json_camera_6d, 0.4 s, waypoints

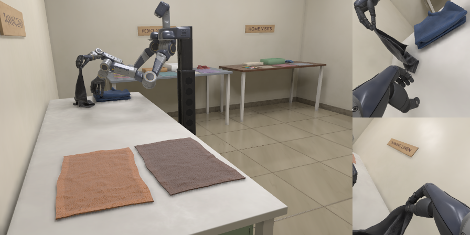R -735 -387 2111, -27 91 -32, -37 -41 -84, 0, tips 18 42 126, 22 55 127, 9 57 128, -13 47 121, -28 49 109. L -540 -167 1938, -8 98 20, 65 20 -73, 42, tips 15 -18 124, 21 -75 125, 4 -75 125, -12 -76 122, -28 -78 109. Base. Camera 1301, -3 -96 -28
{"right": {"position": [-0.735, -0.387, 2.111], "rotation": [0.889, 0.107, -0.445, -0.369, -0.406, -0.836], "gripper": 0.000, "thumb": [0.018, 0.042, 0.126], "index": [0.022, 0.055, 0.127], "middle": [0.009, 0.057, 0.128], "ring": [-0.013, 0.047, 0.121], "little": [-0.028, 0.049, 0.109]}, "left": {"position": [-0.540, -0.167, 1.938], "rotation": [0.755, -0.069, 0.652, 0.651, 0.200, -0.732], "gripper": 0.042, "thumb": [0.015, -0.018, 0.124], "index": [0.021, -0.075, 0.125], "middle": [0.004, -0.075, 0.125], "ring": [-0.012, -0.076, 0.122], "little": [-0.028, -0.078, 0.109]}, "base": [0.000, 0.000, 0.000]}

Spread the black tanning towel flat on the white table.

{"right": {"position": [-0.736, -0.390, 2.110], "rotation": [0.889, 0.112, -0.444, -0.364, -0.415, -0.834], "gripper": 0.000, "thumb": [0.022, 0.090, 0.097], "index": [0.018, 0.027, 0.113], "middle": [0.005, 0.039, 0.118], "ring": [-0.013, 0.047, 0.121], "little": [-0.027, 0.049, 0.109]}, "left": {"position": [-0.540, -0.167, 1.938], "rotation": [0.755, -0.069, 0.652, 0.651, 0.200, -0.732], "gripper": 0.042, "thumb": [0.015, -0.018, 0.124], "index": [0.021, -0.075, 0.125], "middle": [0.004, -0.075, 0.125], "ring": [-0.012, -0.076, 0.122], "little": [-0.028, -0.078, 0.109]}, "base": [0.000, 0.000, 0.001]}
